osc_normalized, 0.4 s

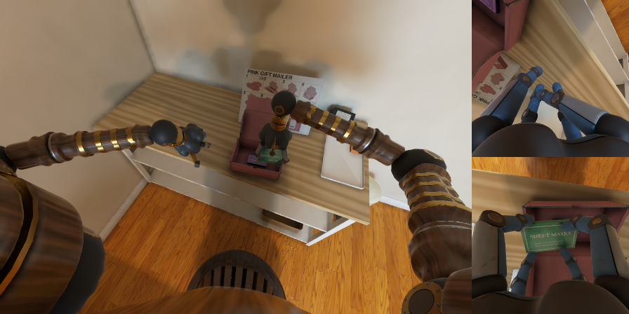R 619 -78 926, -1 0 -100, 78 62 -1, 84, tips 0 -59 178, 44 0 175, 0 44 175, -62 2 179. L 616 248 947, 55 -13 -83, -80 19 -56, 0, tips 0 -28 160, 32 -5 189, -1 -36 190, -25 -4 188. Base. Head 8 55. Camera 108 11 1608, 57 8 -82, 14 -99 0

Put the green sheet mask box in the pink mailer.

[0.147, 0.312, -0.158, 0.000, 0.000, 0.000, 0.29, 0.000, 0.000, 0.000, 0.000, 0.000, 0.000, 0.000, 0.000, 0.000, 0.000, 0.000, 0.000, 0.001, 0.002, -0.001, 0.000, 0.000, 0.000, 1.00, 0.000, 0.000, 0.000, 0.000, 0.000, 0.000, 0.000, 0.000, 0.000, 0.000, 0.000, 0.000, 0.000, 0.000, 0.000, 0.000, 0.000]
